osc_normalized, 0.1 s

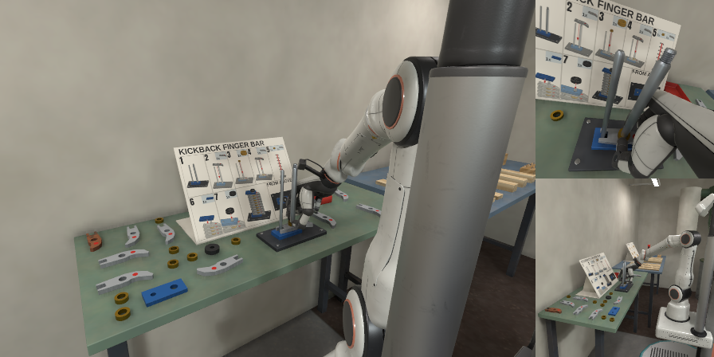R 497 -150 37, 7 31 -95, 94 -33 -4, 11, tips 26 44 155, 26 88 156, 9 64 89, -15 61 79, -31 59 72. Base. Camera -156 380 451, 79 -53 -30, -55 -84 2

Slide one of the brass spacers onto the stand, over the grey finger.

[0.000, -0.002, 0.002, 0.000, 0.000, 0.000, 0.81, 0.000, -0.012, 0.000, -0.002, 0.009, 0.001, 0.000, 0.000, 0.000, 0.000, 0.000, 0.000, 0.000, 0.000, 0.000, 0.000, 0.000, 0.000]
